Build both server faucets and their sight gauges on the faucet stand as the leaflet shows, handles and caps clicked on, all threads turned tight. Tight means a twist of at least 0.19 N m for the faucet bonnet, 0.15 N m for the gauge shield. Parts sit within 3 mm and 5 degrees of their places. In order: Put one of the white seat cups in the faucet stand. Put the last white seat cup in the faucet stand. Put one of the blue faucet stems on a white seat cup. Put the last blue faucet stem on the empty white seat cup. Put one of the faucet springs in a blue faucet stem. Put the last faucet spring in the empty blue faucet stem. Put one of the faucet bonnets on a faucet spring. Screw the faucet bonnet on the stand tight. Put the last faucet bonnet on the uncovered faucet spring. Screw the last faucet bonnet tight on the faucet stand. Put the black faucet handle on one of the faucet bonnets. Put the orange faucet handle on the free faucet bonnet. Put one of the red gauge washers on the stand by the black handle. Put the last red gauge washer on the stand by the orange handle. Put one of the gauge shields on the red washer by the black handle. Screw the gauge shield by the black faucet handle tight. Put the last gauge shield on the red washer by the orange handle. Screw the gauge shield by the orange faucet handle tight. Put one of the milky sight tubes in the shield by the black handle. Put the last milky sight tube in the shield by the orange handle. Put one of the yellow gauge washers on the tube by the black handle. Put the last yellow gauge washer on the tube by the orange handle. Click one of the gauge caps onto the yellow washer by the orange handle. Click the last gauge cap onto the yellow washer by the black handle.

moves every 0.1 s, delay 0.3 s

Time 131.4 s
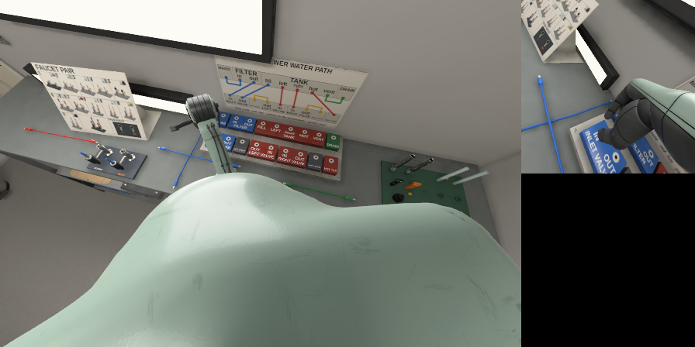C565 R447650369495600499463499593011t520535648i521577650m508553590r487548579e486653284

R545500505501498498500
R539500504500498498500
R533500503500498498500
R528500503500498499500
R521500502500499499500
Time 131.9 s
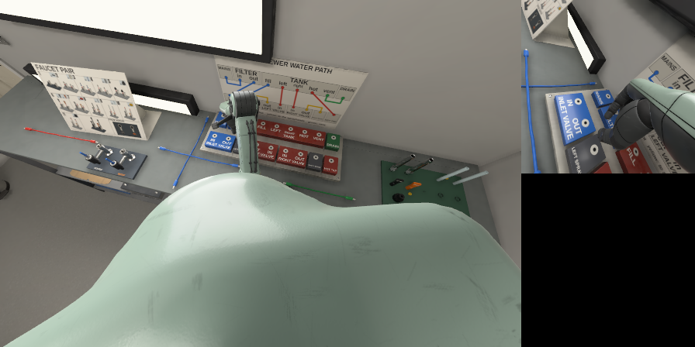C565 R476650371498600500457499590011t520535648i521577650m508553590r487548579e497653285

R510500500
hold
R499500500
hold
R500500500
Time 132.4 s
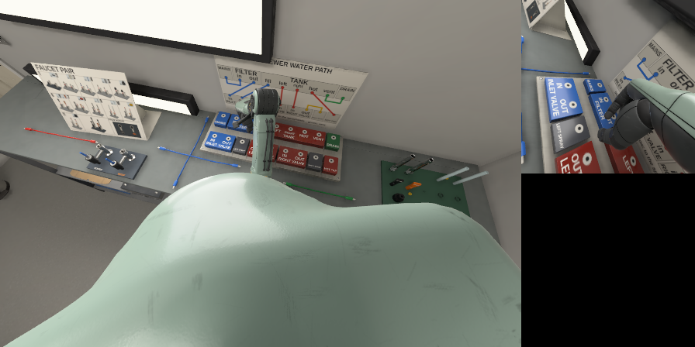C565 R490650372500600500455500589011t520535648i521577650m508553590r487548579e502653286

hold
B500500499
B500500495
B500500489
B500500482
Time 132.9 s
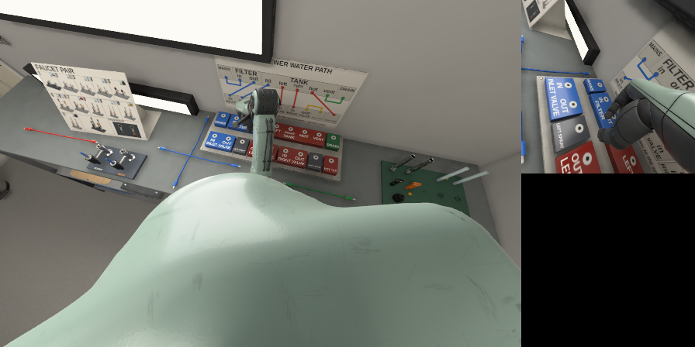C565 R490650372500600500455500589011t520535648i521577650m508553590r487548579e502653286

B500500478
R501500500 B500500473
B500500469
B500500464
B500500460
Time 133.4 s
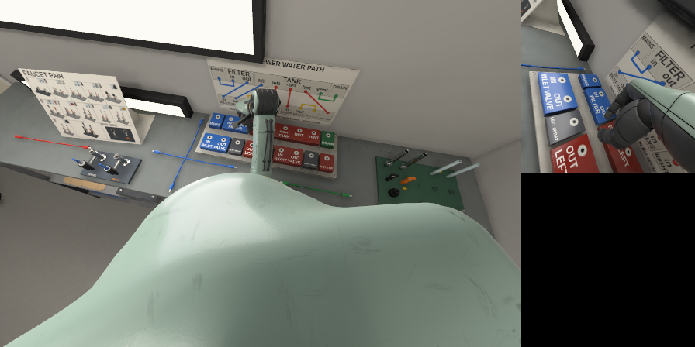C565 R490650372500600500455500589011t520535648i521577650m508553590r487548579e503653286

R501500500 B500500456
B500500452
B500500449
B500500446
B500500442
